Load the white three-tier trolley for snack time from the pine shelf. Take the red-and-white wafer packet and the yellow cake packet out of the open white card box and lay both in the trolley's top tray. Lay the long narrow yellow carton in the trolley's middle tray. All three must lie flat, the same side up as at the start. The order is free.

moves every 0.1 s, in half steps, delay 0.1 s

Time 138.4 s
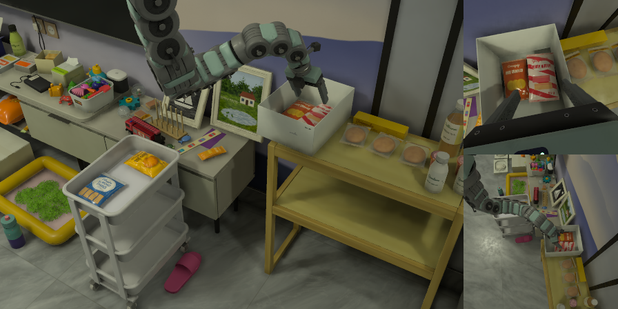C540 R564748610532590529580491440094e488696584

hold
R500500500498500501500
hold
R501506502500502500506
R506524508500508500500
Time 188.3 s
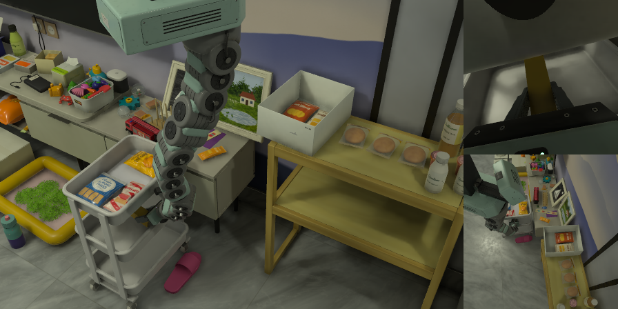C540 R400879599435564542555500584045e445782545

R494532500490500485500
R498528501491500487500
R498524501492500488500
R500520503494500490500
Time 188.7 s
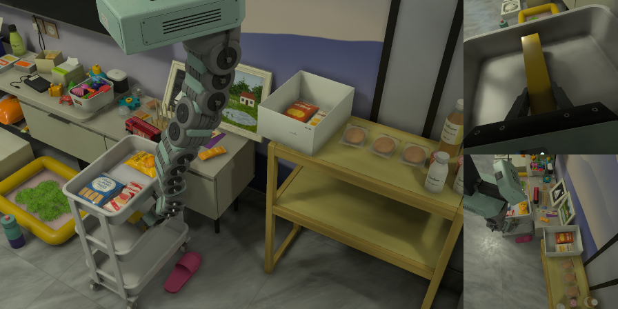C540 R399887600444575536555500584045e444781550

R498514501495500494500
hold
hold
hold
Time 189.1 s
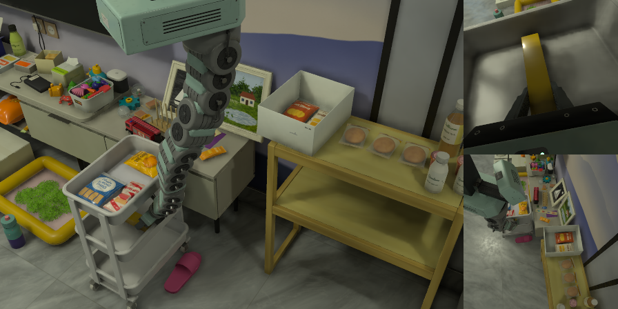C540 R399890600448579533555500584045e444782553

R500502500500500500517
hold
hold
hold
hold
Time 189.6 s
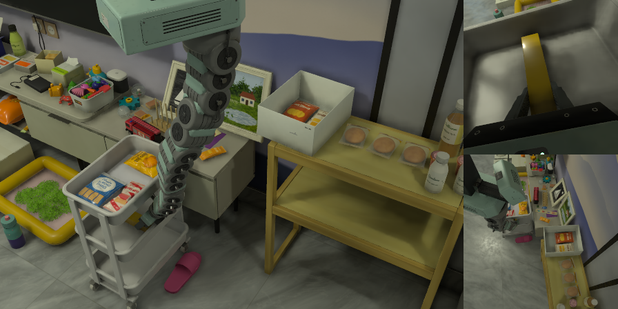C540 R399890600448579533555500584049e444782553

hold
R503494500
R509482495503500503500
R514470488505500506500
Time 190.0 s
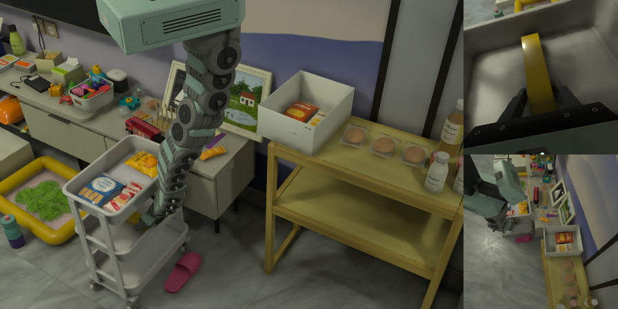C540 R399889600448579533555500584062e444781552

R515462484505500509500
R521454485506500510500e478480468
R530444480509500511500e480478462
R539436475509500511500
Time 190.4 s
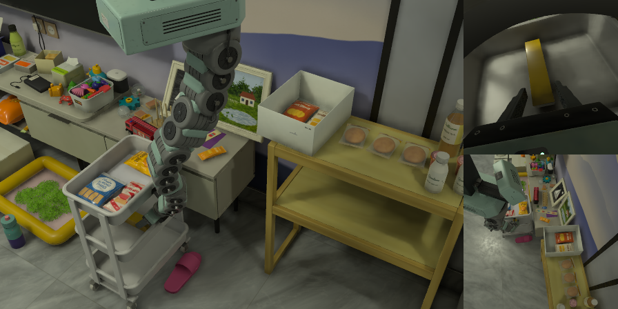C540 R403882597444575536554501584062e439777546

R547436466506500510500
R555442463505500509500
R562454458
R567466456501500502500
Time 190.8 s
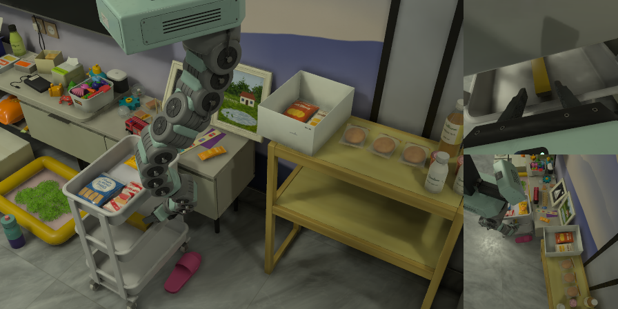C540 R413868591440570539555500584062e437772536

R570474453500500500500
R572480452499500498500e532502460
R572484452499498498500
R564488458497498497500
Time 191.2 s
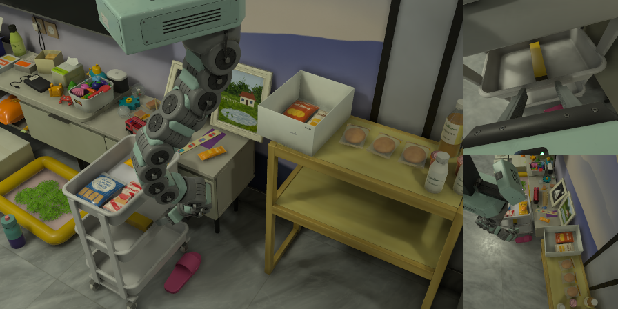C540 R428862581441571539555500584062e442771527

R551492467
R533496480
R515498490500500500500
hold
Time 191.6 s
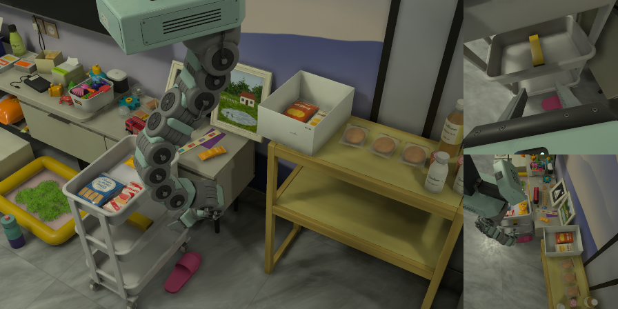C540 R439860574442572538554500584062e449771521

hold
hold
hold
hold
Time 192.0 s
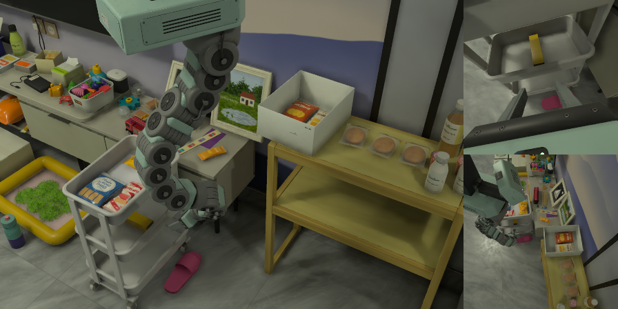C540 R440860573442572538554500584062e449771520

R500500500
hold
hold
hold
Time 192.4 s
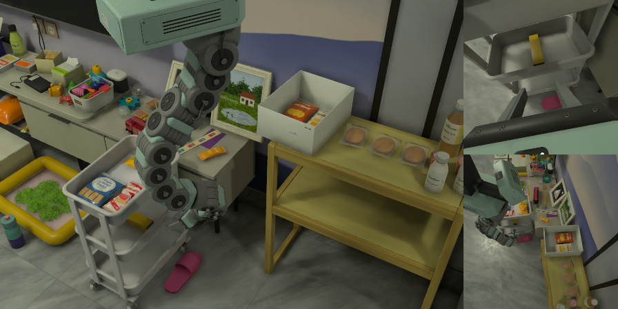C540 R440860573442572538554500584062e449771520

hold
hold
hold
hold
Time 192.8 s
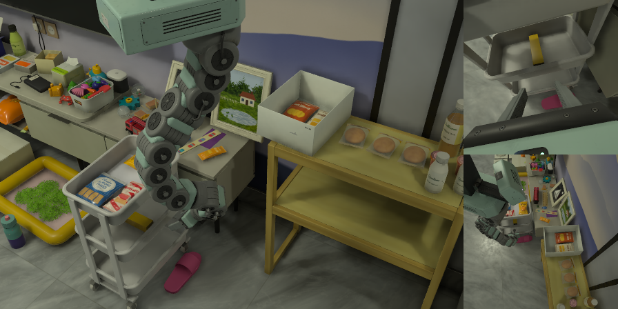C540 R440860573442572538554500584062e449771520

done
